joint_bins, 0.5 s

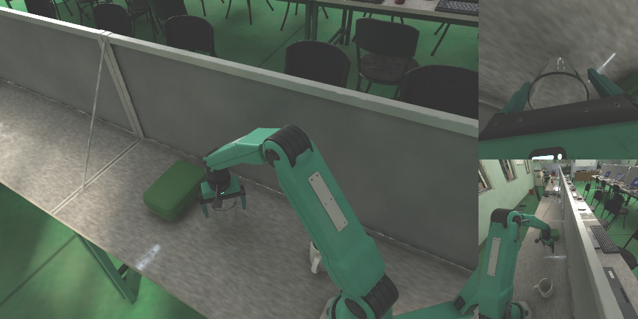R joints -29 36 97 47 29, 431 240 47, 0 0 -100, 0 100 0, 110. Camera -275 258 929, 72 -9 -69, -21 -97 -9

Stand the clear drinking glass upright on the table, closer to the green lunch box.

128 107 119 158 128 254
